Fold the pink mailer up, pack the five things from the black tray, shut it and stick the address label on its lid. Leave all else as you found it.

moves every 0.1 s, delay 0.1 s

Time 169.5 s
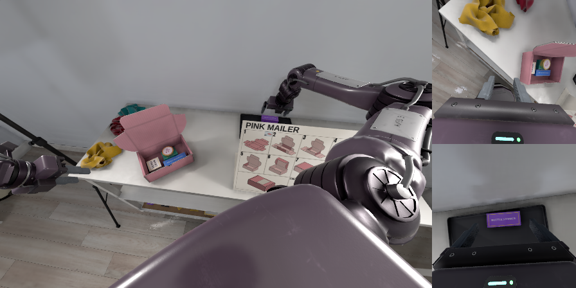C552 R577632408507592540598501482110e600547314 L384611303519590539580463546041e373549202 E467553

hold
R500509503
R500520507
R500523507
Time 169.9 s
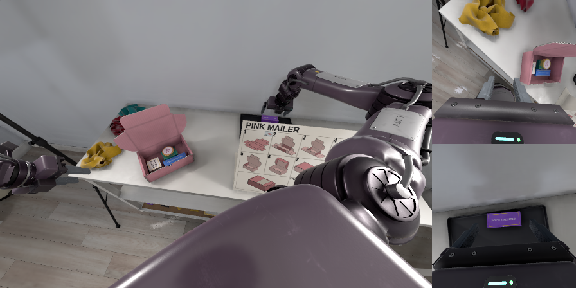C552 R577634409507591540598500482110e599547315 L384611303519590539580463546041e373549202 E467553

R499521505
R500520501
R500517499
R500509498
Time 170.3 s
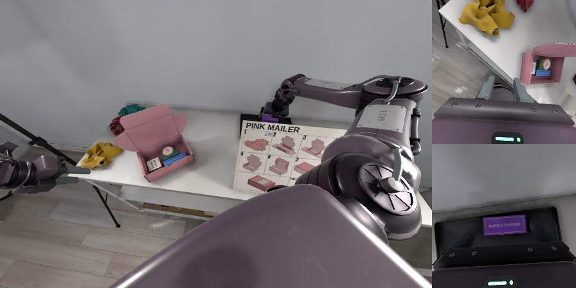C552 R578645411507592540598500482110e595548320 L384611303519590539580463546041e373549202 E467553

hold
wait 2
R500498499500500500471
hold
hold
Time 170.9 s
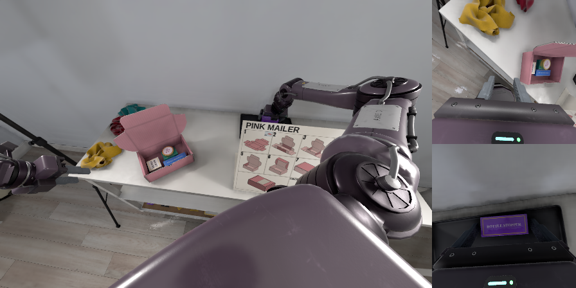C552 R578647411507591540598500482110e595548320 L384611303519590539580463546041e373549202 E467553

hold
hold
hold
hold
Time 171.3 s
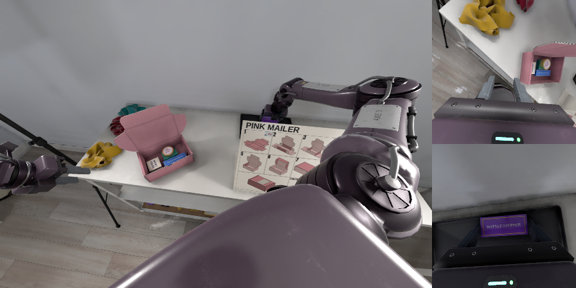C552 R578647411507592540598500482094e594548320 L384611303519590539580463546041e373549202 E467553

hold
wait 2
R495481498
R488464498500499500500
R468463497500497500500
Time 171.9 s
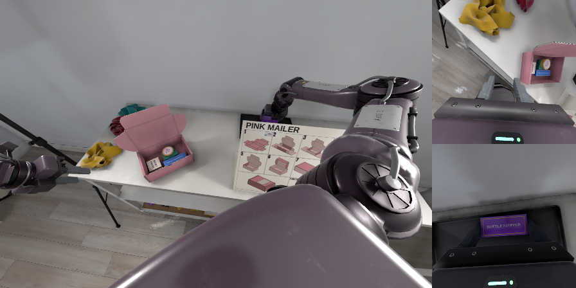C552 R576641411507591540598500482093e596547318 L384611303519590539580463546041e373549202 E467553

R449470494500495499500
R439474492500493499500
R438477489500492500500
R439479485500492500500
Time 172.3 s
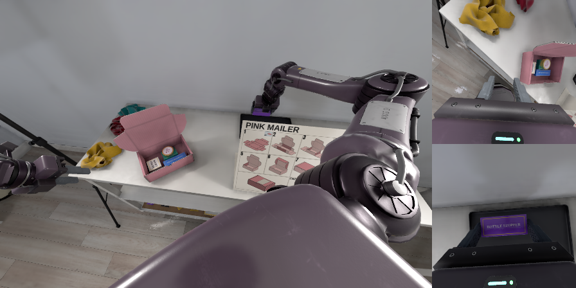C552 R557630409505591540599500489093e593546321 L384611303519590539580463546041e373549202 E467553

R440479481500491500500e481490515
R440481478500490500500e480487514
R441484475500490500500
R442488471500490500500
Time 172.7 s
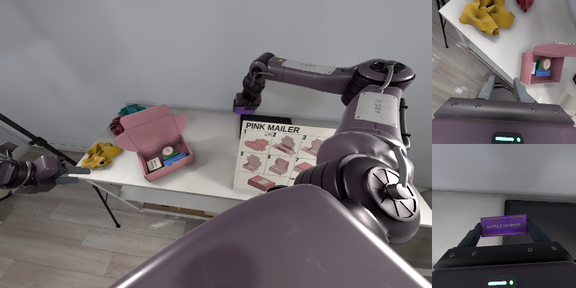C552 R531622401499591541600500503093e587542326 L384611303519590539580463546041e373549202 E467553

R443490468499490501500
R445492465499490501500
R446494462500489500500e470491514
R448497460500489500500
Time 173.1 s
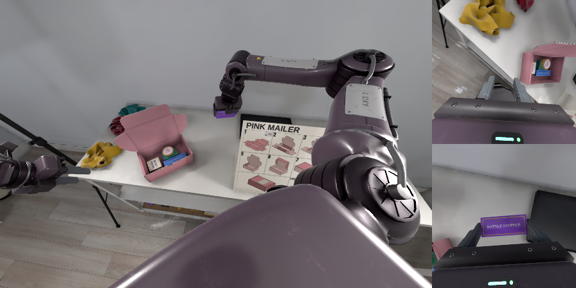C552 R506617388493591540598500518093e578539332 L385611303520590539580463546041e373549202 E467553

R449500458500490500500
R450504456500490500500
R451505456500490500500
R452508456500491501500e456499509
